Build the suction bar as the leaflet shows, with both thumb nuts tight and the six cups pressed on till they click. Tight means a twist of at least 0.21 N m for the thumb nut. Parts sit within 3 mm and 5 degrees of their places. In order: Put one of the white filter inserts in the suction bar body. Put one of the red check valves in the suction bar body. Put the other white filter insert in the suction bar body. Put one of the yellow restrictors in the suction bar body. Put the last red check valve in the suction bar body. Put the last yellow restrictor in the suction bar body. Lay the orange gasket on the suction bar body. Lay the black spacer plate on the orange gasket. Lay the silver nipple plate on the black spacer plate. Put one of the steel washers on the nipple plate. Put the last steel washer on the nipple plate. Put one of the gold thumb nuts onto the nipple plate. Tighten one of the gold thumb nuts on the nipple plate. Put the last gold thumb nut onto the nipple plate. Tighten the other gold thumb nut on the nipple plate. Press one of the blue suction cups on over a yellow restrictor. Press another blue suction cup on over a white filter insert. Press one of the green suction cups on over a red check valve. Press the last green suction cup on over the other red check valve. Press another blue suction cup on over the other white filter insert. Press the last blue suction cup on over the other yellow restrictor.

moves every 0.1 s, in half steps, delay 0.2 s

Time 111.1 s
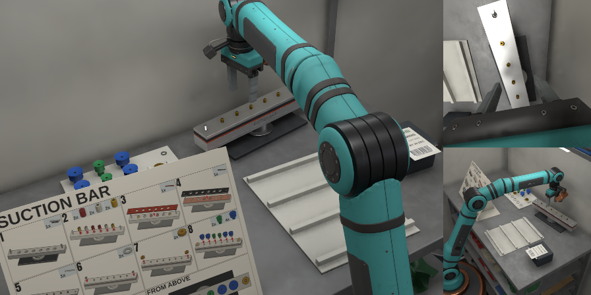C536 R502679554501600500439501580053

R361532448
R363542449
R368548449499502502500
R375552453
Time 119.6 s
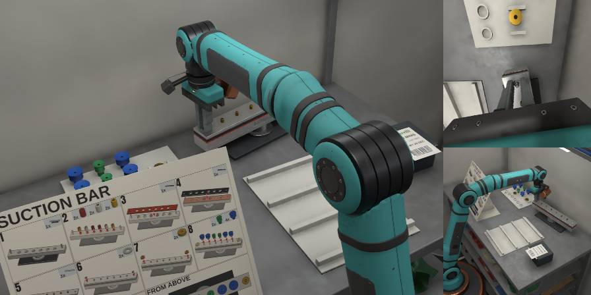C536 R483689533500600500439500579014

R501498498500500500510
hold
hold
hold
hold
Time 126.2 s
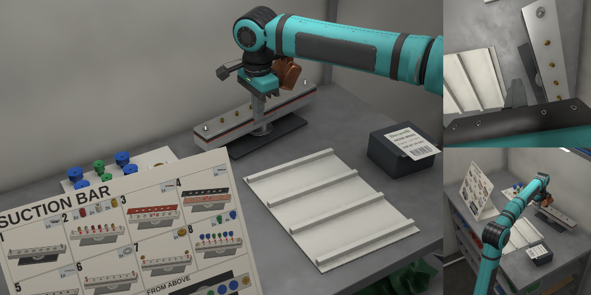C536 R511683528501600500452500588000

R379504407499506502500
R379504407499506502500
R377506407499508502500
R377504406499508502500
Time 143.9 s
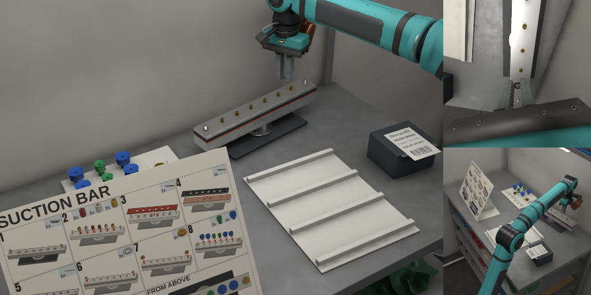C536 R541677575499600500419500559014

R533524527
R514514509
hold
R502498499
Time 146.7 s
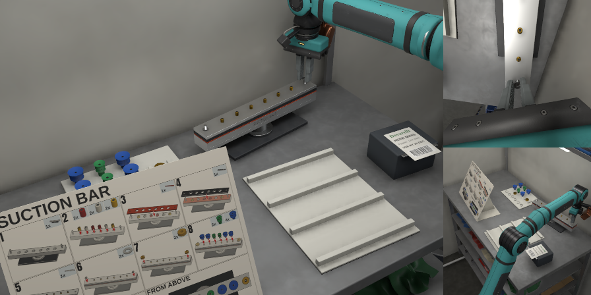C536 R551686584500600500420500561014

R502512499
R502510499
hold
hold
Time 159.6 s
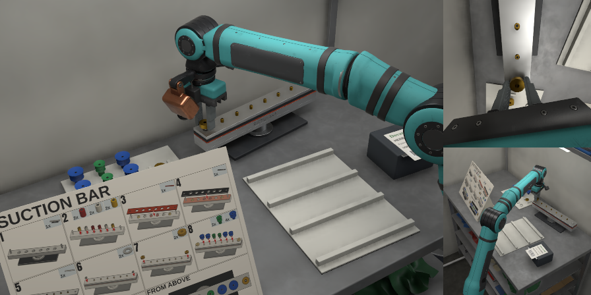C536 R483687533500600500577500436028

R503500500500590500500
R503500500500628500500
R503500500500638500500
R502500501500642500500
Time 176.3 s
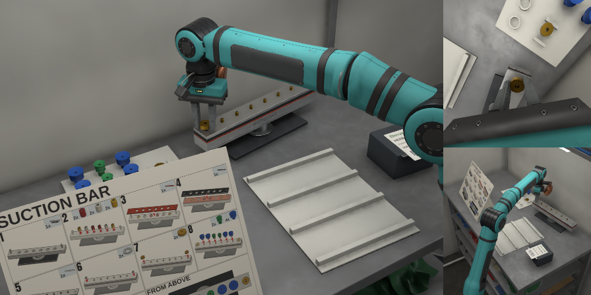C536 R483688533500600500412500547027

R501496499500640500500
R503496499500642500500
R503496499500642500500
R502496500500630500500
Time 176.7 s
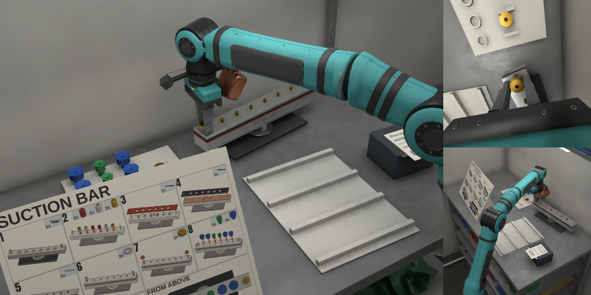C536 R483688533500600500472500596027

R502496500500592500500
hold
hold
hold
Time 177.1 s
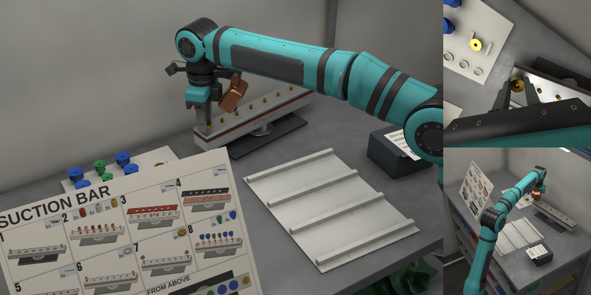C536 R483688533500600500539500592027

hold
R502496499500500500511
hold
hold
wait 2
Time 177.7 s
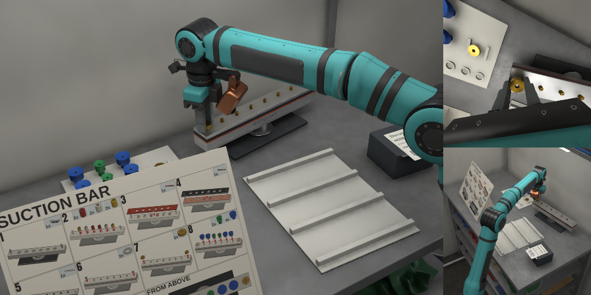C536 R483688533500600500542500591030

hold
R503498501500490500500
R503498501500450500500
R503498501500408500500
R504496499500376500500
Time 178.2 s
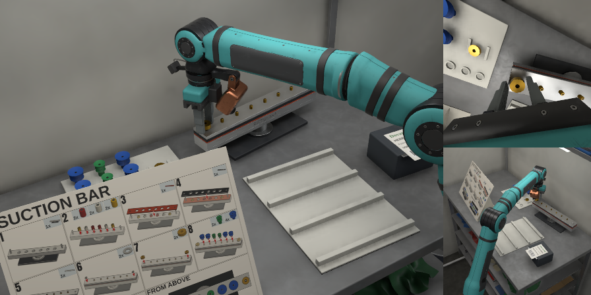C536 R483688533500600500540500592038

R504496499500364500500
R504496498500360502500
R502498498500358502500
R503498499499358502500
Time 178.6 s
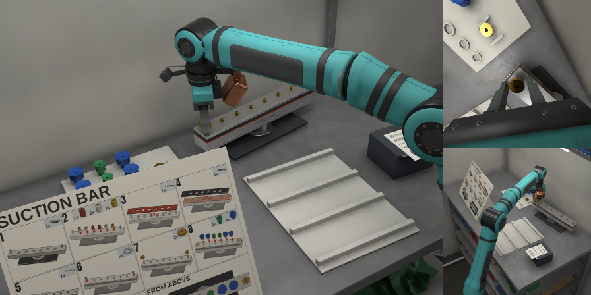C536 R483688533500600500473500596038

R503498499500360500500
R503496500500360500500
R503496501501360502500
R502496499501360502500
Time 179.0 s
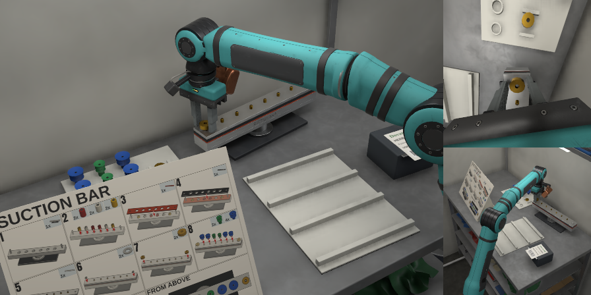C536 R483688533500600499412500547038

R502496500500360502500
R502498500500360500500
R502498500500360500500
R504498500500360500500
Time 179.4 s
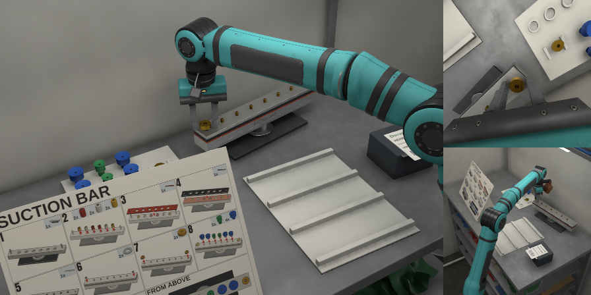C536 R483688533500600500405500469038

R503496500500360503500
R504496499500360503500
R503496501499358503500
R503498501500358500500
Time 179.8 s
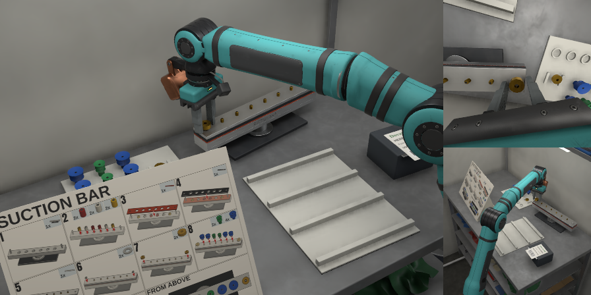C536 R483688533500600500456500410038

R502498500500360500500
R502498500500360500500
R502496499500360500500
R504496500500360500500
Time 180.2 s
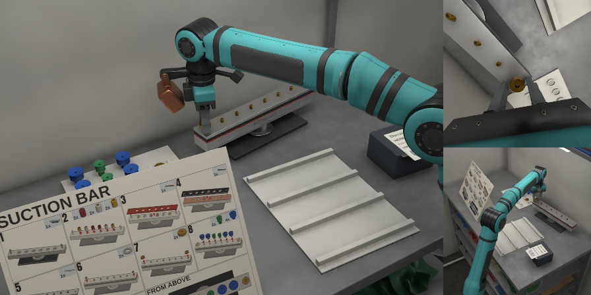C536 R483688533500600500535500406038

R503496500500360500500
R503496500500360500500
R502498499500360500500
R502498499500362500500
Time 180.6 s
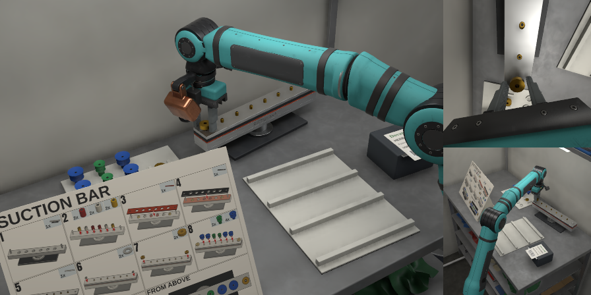C536 R483688533500600500592500460038

R504498500500396500500
R504496500500438500500
hold
R503496499500494500462
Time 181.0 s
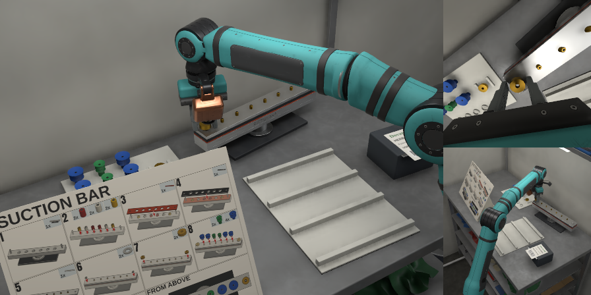C536 R483688533500600500595500530038

hold
hold
hold
R503498499500504500500
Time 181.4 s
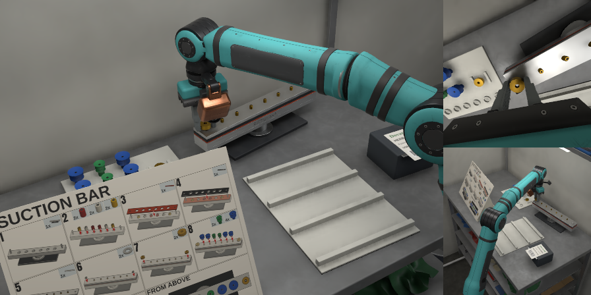C536 R483688533500600500594500535027

R503498499500538500500
R503498499500580500500
R503498499500618500500
R502498500500634500500
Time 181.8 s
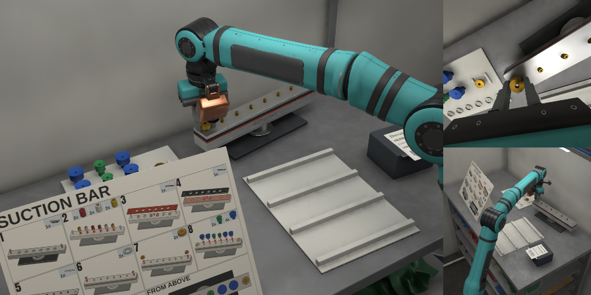C536 R483688533500600500598500519027

R502498500500640500500
R502498500500640500500
R502498499500640500500
R502498499500640500500
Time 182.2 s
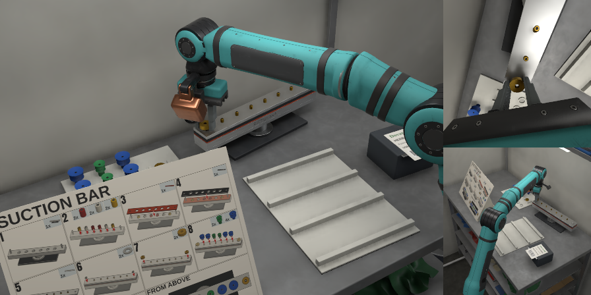C536 R483688533500600500583500444027

R501498499500642500500
R503498499500642500500
R503498499500640500500
R502498500500640500500
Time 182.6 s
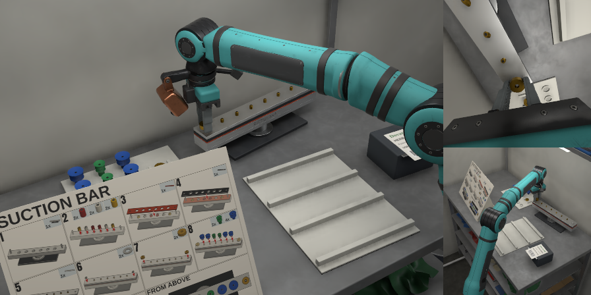C536 R483688533500600500517500401027

R502498500500640500500
R502498500500642500500
R502498499500640500500
R502498499500640500500
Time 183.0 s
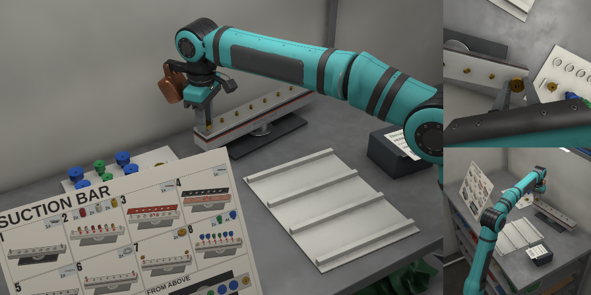C536 R483688533500600500441500419027

R501498499500640500500
R503498499500640500500
R503498499500642500500
R502498500500640500500
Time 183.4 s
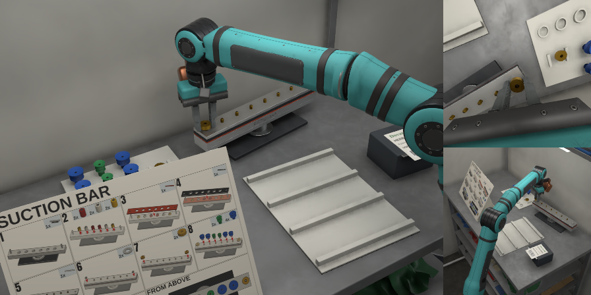C536 R483688533500600500401500486027

R502498500500642500500
R502498499500640500500
R502498499500640500500
R502498499500640500500
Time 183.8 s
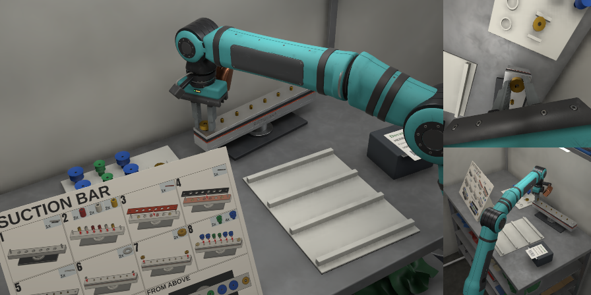C536 R483688533500600500422500562027

R503498500500640500500
R503498499500642500500
R502498499500640500500
R502498500500616500500
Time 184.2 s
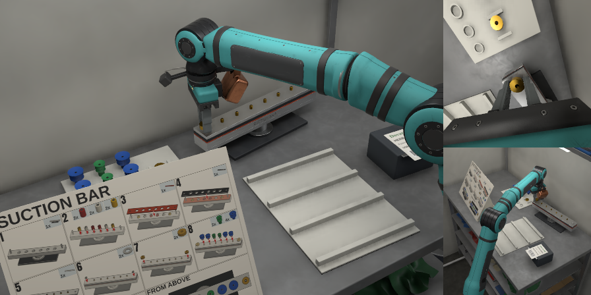C536 R483688533500600500490500600027

R502498500500574500500
hold
hold
hold
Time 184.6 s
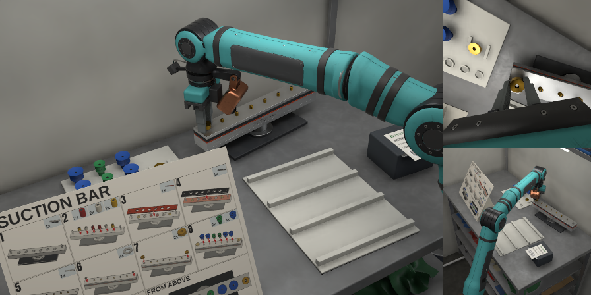C536 R483688533500600500541500591027

hold
R502498499500500500511
hold
hold
